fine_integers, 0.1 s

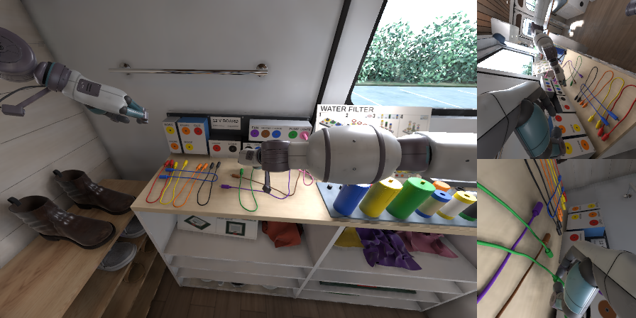R 817 -79 33, 63 -37 -68, 50 87 -1, 0, tips 23 43 133, 27 73 135, 8 56 78. L 756 335 254, 65 -6 -76, 9 100 0, 14, tips 24 -34 133, 26 -83 135, 8 -54 93. Base. Head 0 35. Camera 263 0 453, 81 0 -58, 0 -100 0
81701,-7917,3292,5952,22593,-2708,48,2327,4338,13276,2715,7250,13484,844,5602,7806,75571,33462,25417,1043,24350,-446,1407,2421,-3402,13339,2558,-8266,13544,809,-5431,9309,0,0,0,-17,6194

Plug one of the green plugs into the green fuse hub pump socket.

81704,-7892,5006,5955,22596,-2709,0,2526,5116,12976,2822,6548,13171,843,5586,7797,75605,33466,25377,1043,24355,-446,1423,2401,-3394,13337,2566,-8283,13520,804,-5481,9260,-9,3,0,-13,6196
